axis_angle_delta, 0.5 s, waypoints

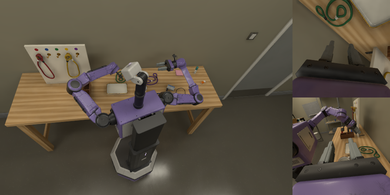R 354 -333 306, 20 98 -6, 98 -20 0, 42. L 562 -5 172, 57 -21 -80, -12 94 -33, 42. Base. Camera -456 306 1283, 47 -33 -82, -44 -89 11

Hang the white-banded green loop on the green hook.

right position: 0.0 0.0 0.0
left position: 0.7 -6.5 -8.6; rotation: 0.55 0.06 -0.83 36.1
base: 0.0 0.0 0.0
